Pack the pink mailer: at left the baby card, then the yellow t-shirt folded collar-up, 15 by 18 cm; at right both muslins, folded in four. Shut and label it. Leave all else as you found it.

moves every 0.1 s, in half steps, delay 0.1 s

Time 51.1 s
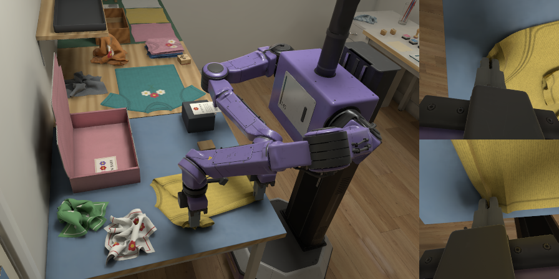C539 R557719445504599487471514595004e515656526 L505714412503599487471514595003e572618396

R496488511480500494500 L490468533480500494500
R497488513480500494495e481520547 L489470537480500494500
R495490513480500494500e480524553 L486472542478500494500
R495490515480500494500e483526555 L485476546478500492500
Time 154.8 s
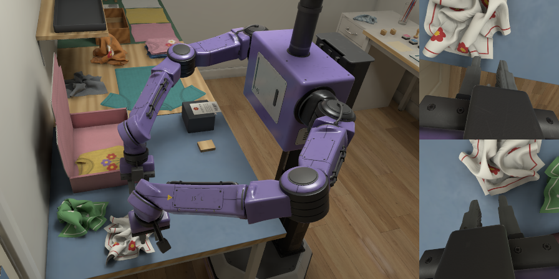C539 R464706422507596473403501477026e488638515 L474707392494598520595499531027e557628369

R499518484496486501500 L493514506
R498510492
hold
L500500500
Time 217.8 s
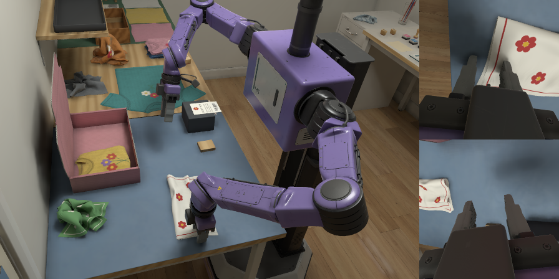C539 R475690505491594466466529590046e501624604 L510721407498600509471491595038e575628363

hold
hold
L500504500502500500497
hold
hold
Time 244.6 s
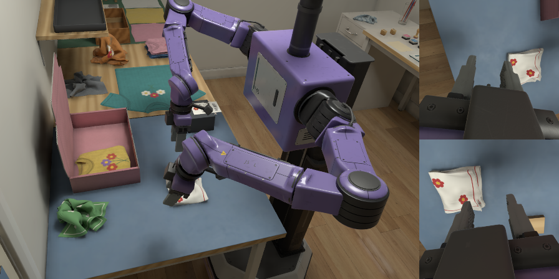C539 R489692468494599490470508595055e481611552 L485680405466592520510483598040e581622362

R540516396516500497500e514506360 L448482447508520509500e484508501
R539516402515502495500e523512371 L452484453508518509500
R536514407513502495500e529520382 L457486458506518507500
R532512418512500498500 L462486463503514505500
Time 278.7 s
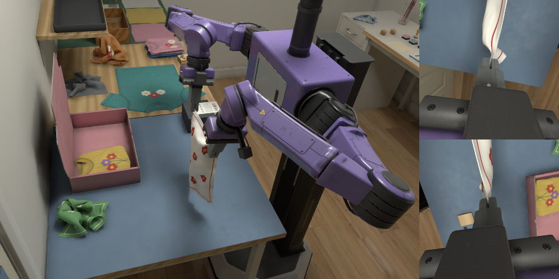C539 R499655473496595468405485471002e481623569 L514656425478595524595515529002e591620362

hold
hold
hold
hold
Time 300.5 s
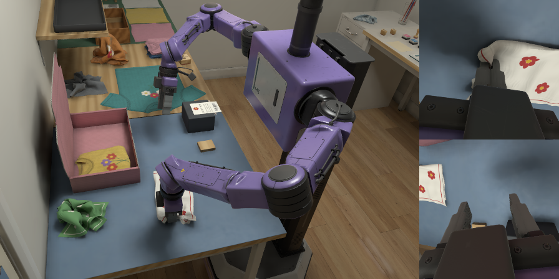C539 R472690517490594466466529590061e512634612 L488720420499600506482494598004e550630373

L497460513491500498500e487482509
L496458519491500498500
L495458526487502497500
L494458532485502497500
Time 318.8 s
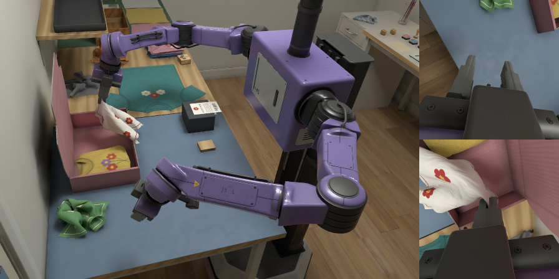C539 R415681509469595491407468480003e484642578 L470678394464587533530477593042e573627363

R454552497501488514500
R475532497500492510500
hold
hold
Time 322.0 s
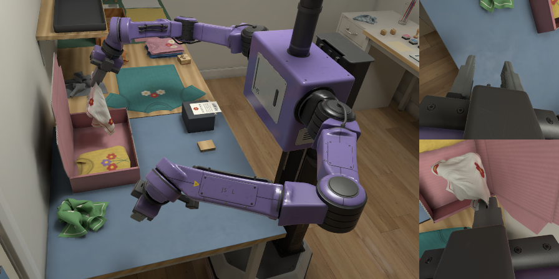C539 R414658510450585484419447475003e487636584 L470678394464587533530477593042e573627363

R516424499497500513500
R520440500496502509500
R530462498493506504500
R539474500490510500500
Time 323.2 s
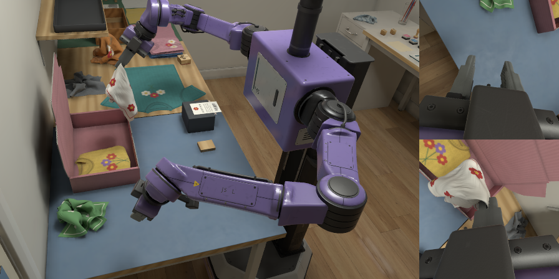C539 R439643508442579482419445521003e492629594 L470678394464587533530477593042e573627363

R557504490482528491500
R557504490482528489500
R555506491482528489500
R555506491482528489500e499490496
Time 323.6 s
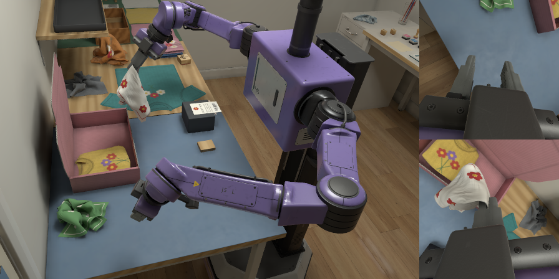C539 R449643507443580483422453541003e493626594 L470678394464587533530477593042e573627363

R555510489483528487500e498492498
R554510487483528487500e494492491
R553510487483528487500
R550510486483528487500
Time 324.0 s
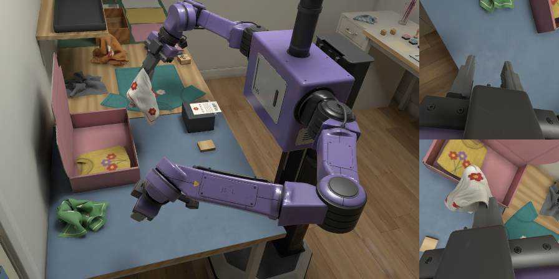C539 R459645504446583484428464559003e492625593 L470678394464587533530477593042e573627363

R550512484483526487500
R546512484485526489500
R531508490490518492500
R515504495
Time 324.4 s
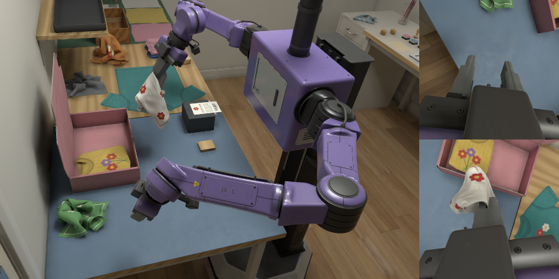C539 R467647502449585485436475573003e491622591 L470678394464587533530477593042e573627363

hold
hold
hold
hold
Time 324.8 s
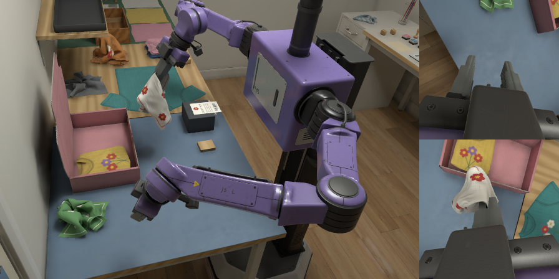C539 R467647502450585484436476573003e491622591 L470678394464587533530477593042e573627363

hold
R502502500498502500500
R515506493493512495500
R532514485488522492500
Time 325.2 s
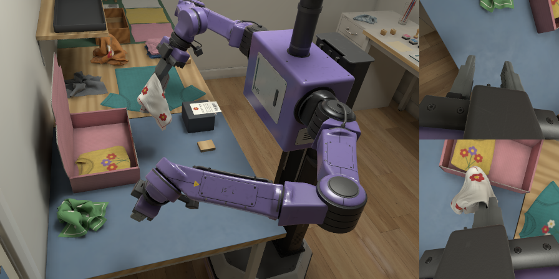C539 R468648501450585484438477575003e491622591 L470678394464587533530477593042e573627363

R543520481485530487500
R547528480485534485500e487492476
R547534478484536483500
R546538476484536483500
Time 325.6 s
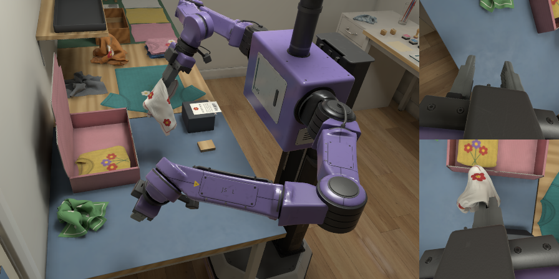C539 R476652498454588486453489587003e489620587 L470678394464587533530477593042e573627363

R543542473487532484500
R539544470491526484500
R534546465495518485500
R527546462499512486500e477510450
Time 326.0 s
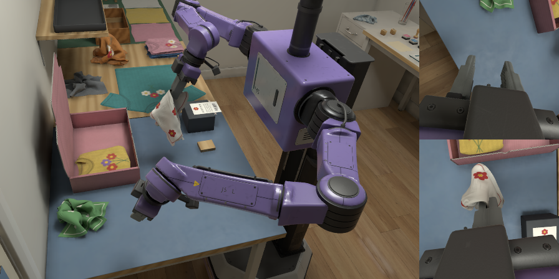C539 R483660492461591488468499595003e486618580 L470678394464587533530477593042e573627363

R522548457503506487500
R517550454506504489500
R516554450506502489500
R517556445506500489500e480524433
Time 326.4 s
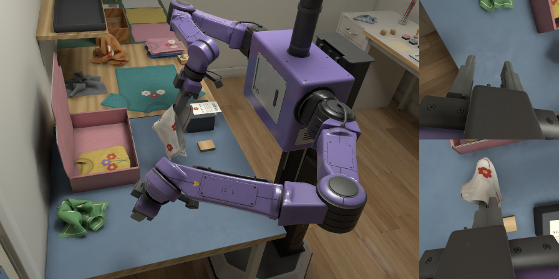C539 R486669484467594492472498596003e481620569 L470678394464587533530477593042e573627363

R519558443506500489500e482532430
R519560443506500489500
R519560441506500489500
R519560441506500489500
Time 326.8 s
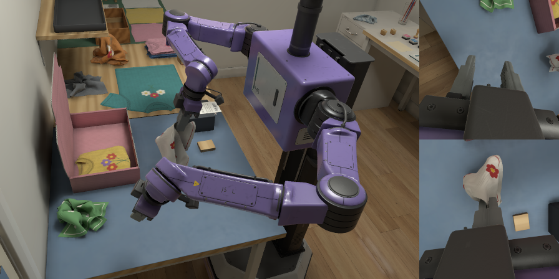C539 R490680474474597496472496596003e479625556 L470678394464587533530477593042e573626363

R517558441506500489500e499536427
R519560441506502489500e502538428
R520562439508500488500e507544425
R521566434508500488500e512540420
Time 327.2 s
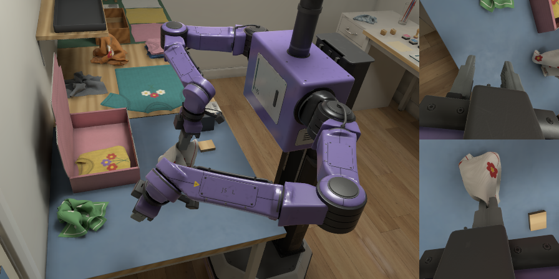C539 R493691463481598501472494596003e479631543 L470678394464587533530477593042e573627363

R522570430510500488500e519546414
R522572428510500488500e525544413
R522570428510500488500e531544414
R521566432510500490500e537544419
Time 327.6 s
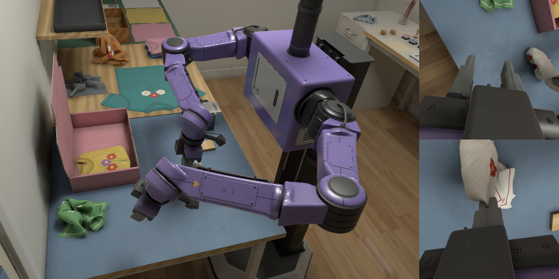C539 R497704450489599508472489595003e483639527 L470678394464587533530477593042e573627363

R518560439508500490500e539544429
R516550448507500493500
R512538461505500493500
R509526474
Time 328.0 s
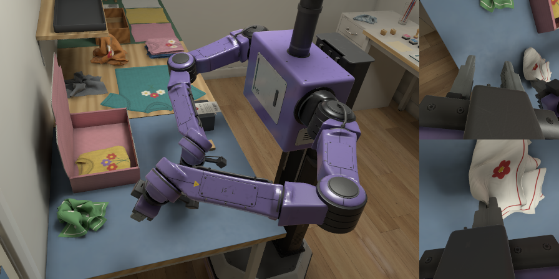C539 R500713440495599513471486595003e489646515 L470678394464587533530477593042e573627363

R503514487502500498500
hold
hold
hold
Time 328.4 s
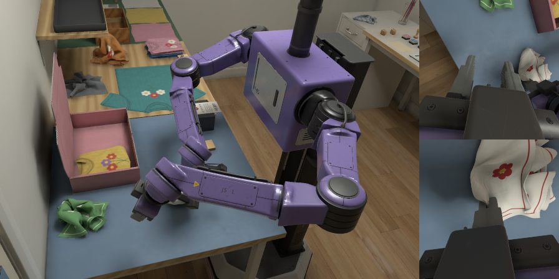C539 R500715439496599514471485595003e491647513 L470678394464587533530477593042e573627363

hold
hold
R500498498500500500506
hold
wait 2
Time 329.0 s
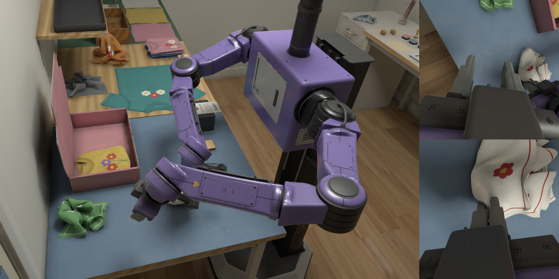C539 R500715438496599514471485595007e491646513 L470678394464587533530477593042e573627363

R500500500500500500508
hold
R500498500500500500507
hold
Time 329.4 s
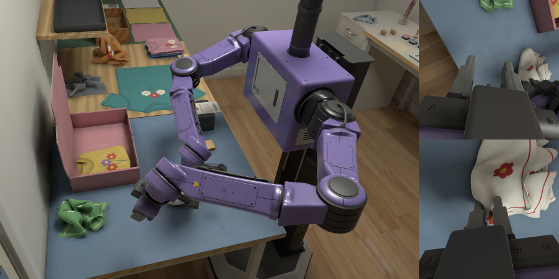C539 R500715438496599514471485595022e491646512 L470678394464587533530477593042e573627363

R500496500500500500506
hold
R502496500500500500503
R500490500498500500500 L504500499
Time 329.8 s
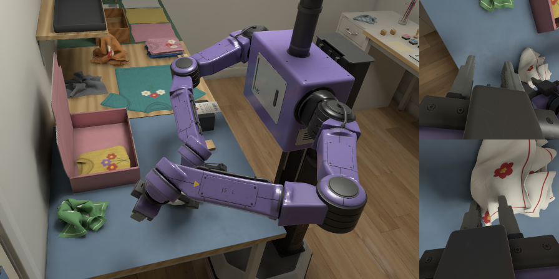C539 R500714438496599514471485595031e491646512 L470678394464587533530477593042e573627363

R499480504496498499500 L510500500500500498500
R496462511491492498500e479486529 L522500500497498495500
R495446517487488497503e472484542 L535498499494498491500
R495442524487484495500e471488549 L541498502492498489500
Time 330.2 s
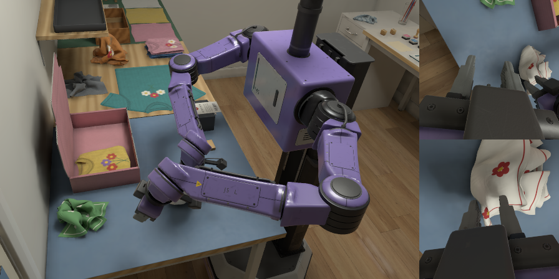C539 R500709439496599509467490594034e488644517 L473678393466589532529478593042e575626363

R493448526489482494500 L544500505492500489500
R493462528491480494500 L541504512494502489500
R494474530491476496500 L540506516494502489500
R497482533493474495500 L539510521493504487500
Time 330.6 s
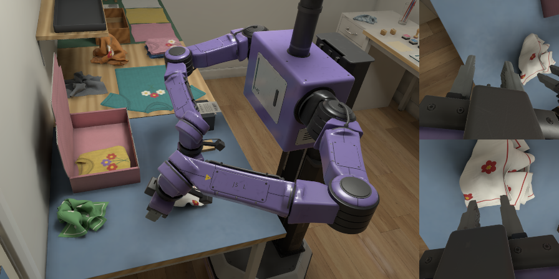C539 R499701444499600502456498590034e484642526 L481678395472592528528480594042e578626362

R497482535495472495503e486506544 L538512525491504487500
R499482537495470495500e489512545 L537514531489506488500
R500484539495466495500 L537518533489508488500
R500488541495464495500 L536520536491510487500
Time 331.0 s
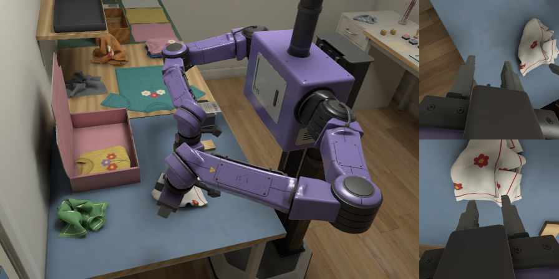C539 R498698451502600498440503580037e481644534 L488681400479595522529484594042e579625362

R502490540497464495500 L534520538491510487500
R502490540497464495500e495512544 L532520538492510489500
R502492540497464495503e497514544 L530520539492510491500
R502494538497464496500e498516541 L528518537493510493500
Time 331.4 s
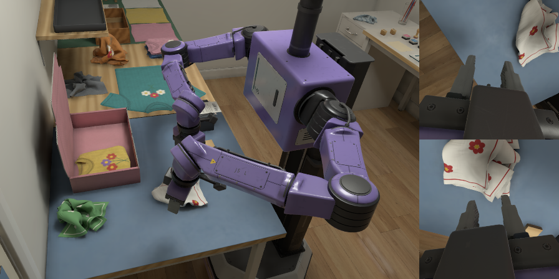C539 R499696458506600496423507564039e480646543 L494684407487597519534487593042e577624362

R503496536497466496500e499512537 L526518536493510495500
R502496532495466497500e501512535 L523516534495512497500
R502498530495468497500e503514534 L521514534496512499500
R502500528494466499500e503516536 L517512533498516502500
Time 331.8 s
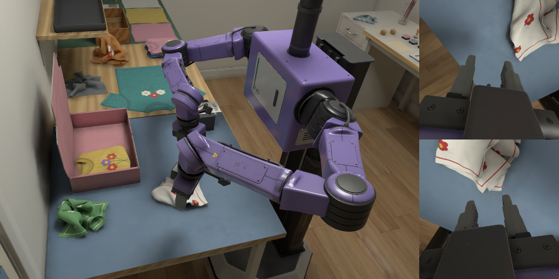C539 R499695464509599495412510546040e480648550 L498687413490598516540490591042e576624363

R502502528494466499500e505520536 L515512536499522504500
R502502528490464502500 L514514538501528506500
R500504529488464502503 L514514538502532508500
R501504526487464505500 L512514540502538508500
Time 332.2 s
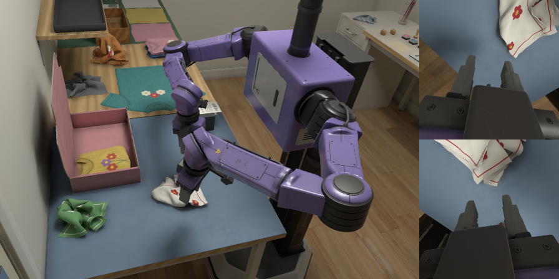C539 R499695469509599491404511525042e482652557 L501690419490598517554491583042e575625363

R501504526487464505500 L512512540502542510500
R501504524485464507500e516526546 L513512542504544509500
R501506524483464508500e520530547 L512512540504544509500
R500506522483466508500e522530547 L510510539504544509500
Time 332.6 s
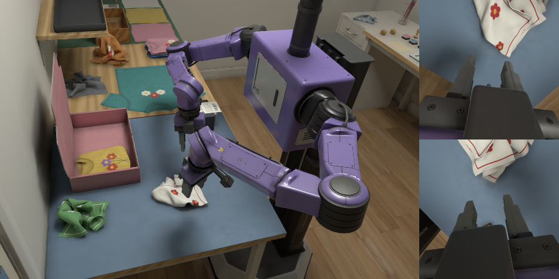C539 R500696474508598484400509501043e484656565 L503692427489597522575494566042e574627363

R502504520485468507500e519522545 L510510537504544509503
R502504518485470505500e521520541 L509510533502542508500
R501504516487472507500e520518537 L508508529502538508500
R501504514489476504500 L505506525503532505500
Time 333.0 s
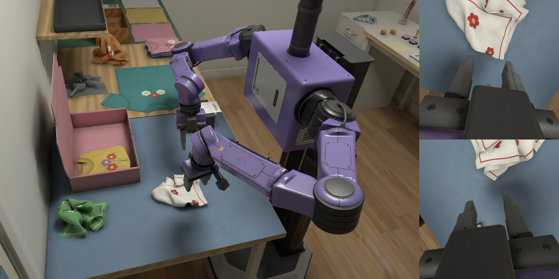C539 R500697477508597476402504481043e488660573 L505694433490596526590497544045e572628363

R500504512491482504500 L504506522503528505500
R502502508493486504500 L503504516503520504500e492514502
R501502506495490503500 L504504511501514504500e498512500
hold
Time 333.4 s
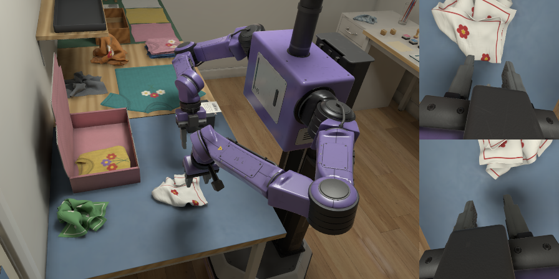C539 R500698479509596472404500471043e490661577 L505695436492595529595499531045e571630364

hold
hold
hold
L498500500500496498500
L498500502500492498500
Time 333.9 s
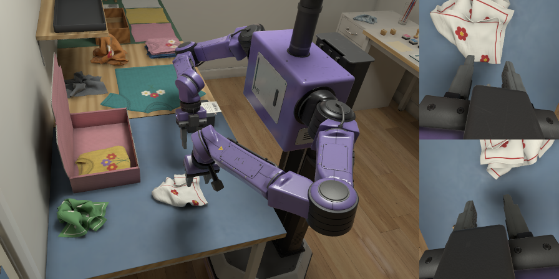C539 R500698479509595471404500471043e491662577 L505695436491595529595500530045e571630364

L499502504500488498500
R498500502 L497502505499484496500
L497504507501480496500
R499500504 L495504507501476494500
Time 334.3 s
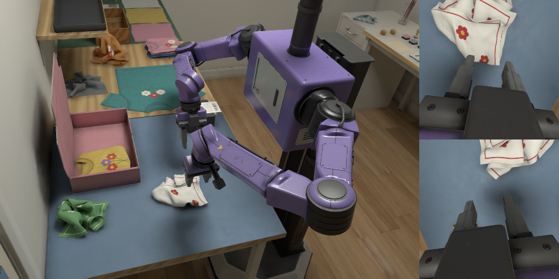C539 R500698479509595471404500471043e491662577 L505695437491596528592498539045e569629364

L498504509501474494497
R501500504 L496504509499470494500
L496506511499468494500
R501500504 L496506511501466494500
